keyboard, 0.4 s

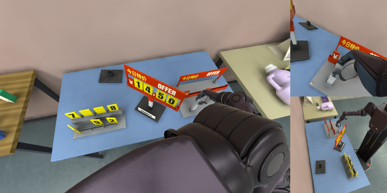R 296 607 306, -33 94 -7, -21 0 98, 9, tips 13 27 105, 18 49 106, 3 48 105, -10 63 102, -23 64 92. Base. Camera 735, 0 87 48, 100 0 0

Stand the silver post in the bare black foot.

> a5 r43 w2 x9
